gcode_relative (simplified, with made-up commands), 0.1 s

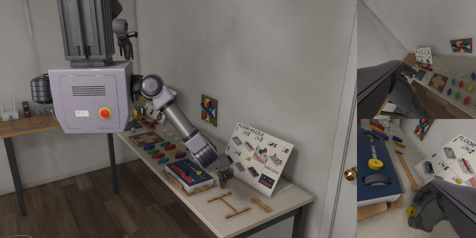R 304 -556 30, 2 0 -100, 94 -34 2, 34, tips 15 23 124, 23 72 125, 5 71 125, -11 40 65, -27 37 60. L 643 -31 668, 0 0 -100, -100 0 0, 96, tips 15 12 123, 26 -105 124, 5 -106 125, -16 -106 122, -40 -102 103. Base. Camera -1198 -352 967, 94 2 -35, 1 -100 -2

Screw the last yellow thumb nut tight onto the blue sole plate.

T1 G91 G1 X-0.3 Y0.0 Z-4.4 A0.0 B0.0 C0.0 S34.6
